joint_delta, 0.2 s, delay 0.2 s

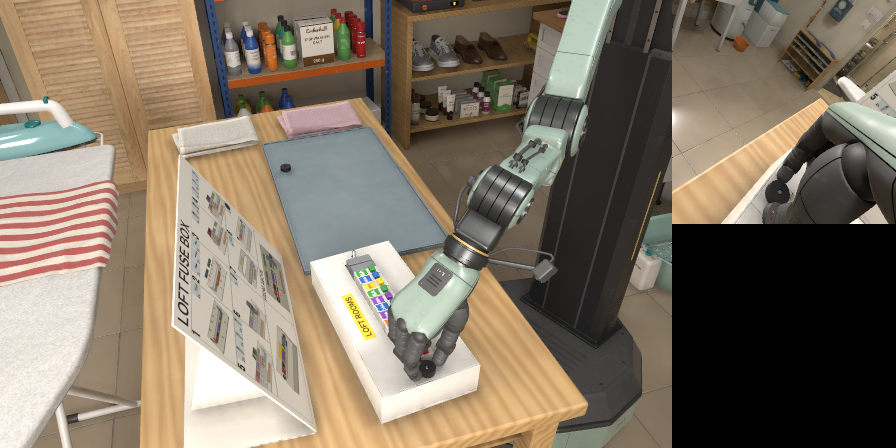R joints -23 38 66 -17 -69 26, 787 250 81, 4 -1 -100, 100 -5 4, 13, tips 19 34 149, 21 79 150, 8 52 88, -13 48 78. Torso joints 686. Base. Camera 1196 627 735, -46 -66 -59, -80 60 -5

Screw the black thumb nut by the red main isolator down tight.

R500500500500500501487t503529491i504472490m500501498r500500497
